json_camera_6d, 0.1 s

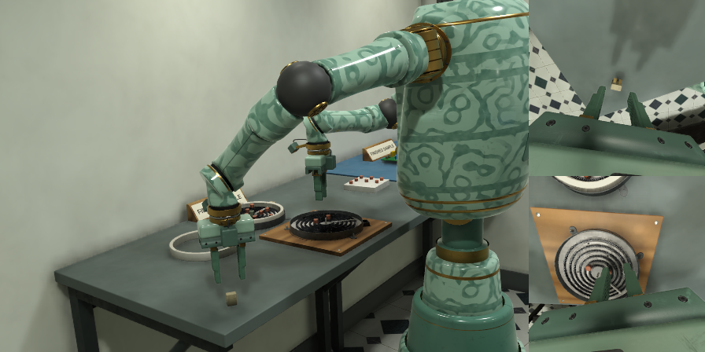R 161 53 1676, 7 97 23, 39 -24 89, 24. L -72 206 1228, 6 97 24, 97 -12 22, 40. Base. Camera 551, -7 -97 -23
{"right": {"position": [0.161, 0.053, 1.676], "rotation": [-0.916, -0.024, 0.400, 0.394, -0.240, 0.887], "gripper": 0.024}, "left": {"position": [-0.072, 0.206, 1.228], "rotation": [-0.240, -0.215, 0.947, 0.969, -0.116, 0.219], "gripper": 0.040}, "base": [0.000, 0.000, 0.000]}

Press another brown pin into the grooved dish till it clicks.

{"right": {"position": [0.180, 0.038, 1.726], "rotation": [-0.916, -0.018, 0.402, 0.393, -0.243, 0.887], "gripper": 0.024}, "left": {"position": [-0.073, 0.206, 1.228], "rotation": [-0.240, -0.215, 0.947, 0.969, -0.116, 0.219], "gripper": 0.040}, "base": [0.000, 0.000, 0.000]}
